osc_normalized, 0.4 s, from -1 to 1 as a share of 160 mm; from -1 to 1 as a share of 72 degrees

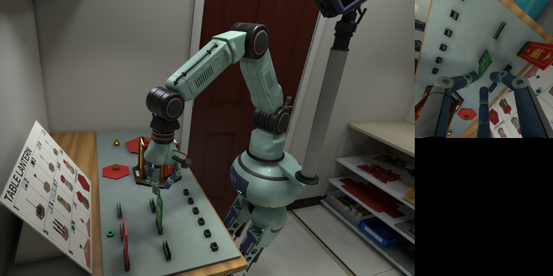R 496 202 174, 1 0 -100, 100 1 1, 27, tips 0 -21 146, 18 11 147, -18 11 147. Base. Camera 664 823 626, -40 -82 -40, -92 38 13

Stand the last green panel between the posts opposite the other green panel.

[0.008, 0.031, -0.011, 0.000, -0.002, -0.009, 0.62, 0.000, 0.000, 0.000, 0.000, 0.000, 0.000, 0.000, 0.000, 0.000, 0.000, 0.000, 0.000]
